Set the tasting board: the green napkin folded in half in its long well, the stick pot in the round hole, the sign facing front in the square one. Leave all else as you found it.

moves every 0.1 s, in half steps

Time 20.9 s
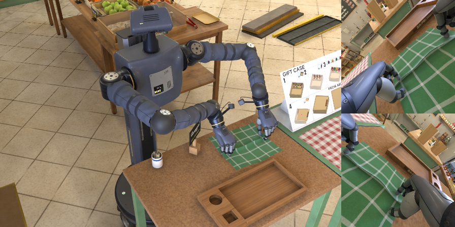C539 R557790540501600500557499418027t515510625i515560627m507544574r490540566l479539559e487717506 L602791565500600500465500594012t515473623i516437623m506456567r490460560l479459554e595733668

Ri502488498 Lt500490498i500505499m500500497l500500498
Ri502489497 Lt501490498i500505499r500499498l500500498
Rt500508499i501491497m500500499 Lt500492499m500499498r500499498l500499498
Rt501515498i502491496m500500497r500500498l500500498 Li500503500
Rt501519498i502490496r500500497 Lt500494499i500504500r499499499
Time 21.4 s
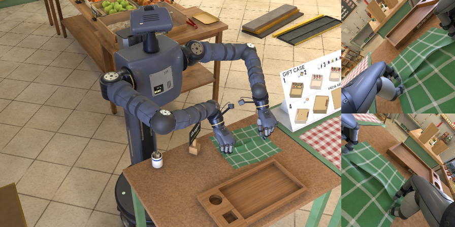C539 R557791541500600501557501418013t515514624i518541622m507544573r490540565l479539559e487718506 L602791565500600500465500594002t516465622i517443623m506455563r490458556l478458551e595734668

R502506496t501518498i501493497m500500497l501500497 Lt500493498i500504499r499498499
R502506496t501513499m500500497r500500497 L502506500t500495499i501505499
Rt501511498m500500497r500500497l501501498 L500506500t500496500r500499500
Rt501511498m500500497l500500498 L500506500t500497500i501504499
Rt501511498m500500497r500500497l500500498 Lt500497500i500505499
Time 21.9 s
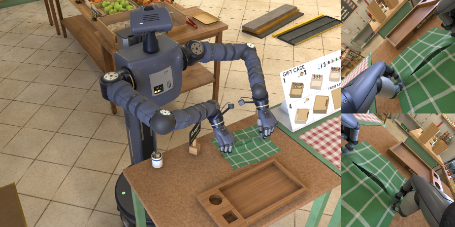C539 R557791541500600501557501418000t515525623i519535619m507544568r491540561l479540555e487718506 L603791565500600499465501593000t516459622i517444623m506455563r490457556l478458551e595734668

Rm500500497l500500498 Lt500496499i501506499
Rt501511498m500500497r500501497l500501498
Rt501511498m500500497l500501498 Lt500495498i501507498
Rm500501498r499501498l500501498 Lt500494498
R500504496m500501498r499501499
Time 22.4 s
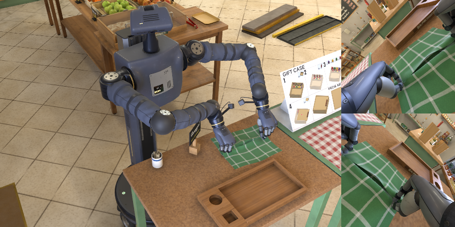C539 R557791541500600501557501418000t515526624i519536620m507544564r491541557l479541552e487718506 L603791565500600499465501594000t516459622i517446623m507455563r490457556l478458551e595734668

R502502498500500500500t501507500i499508504m499499510r500500509l500498507 L502502498500500500500
Rt501511499i499503502m500499509r500500507l500498506
Rt501515497i500497498m500500504r500500502l500500502
Rt502516496i501493497m500500497l501501498
Rm500500497
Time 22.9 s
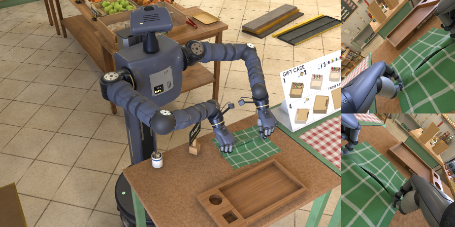C539 R557790541500600502557501418000t514531624i519539621m506544569r490541561l479540555e487718506 L603791565500600499465501594000t516460622i517446623m506455563r490457556l478458551e595734668

R500502498m500500497r500500497l501501498
Rm500500497l500501498
R500494498m500500497r500501497l500500498 L500492500
R502478496m500500497l500500498 L500478500
R502464498498500500500m500501498r500501498l500501498 L498466500i501507498
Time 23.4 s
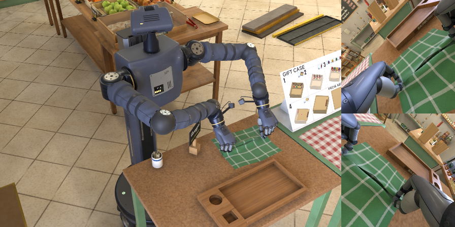C539 R557789540500600501557501418000t513532624i518541622m506544565r490541558l479540553e487717506 L603789565500600499465501593000t516459622i517446624m506455563r490457556l478458551e595733668

R500458498m500501498 L496458500502500500500
R500458498m500501499r499501499l500501499 L496456500
R502460498498500502500m500501499r499501499 L496458500t500493498
R502472498i501496498 L498470500i501507497
Rr500501499
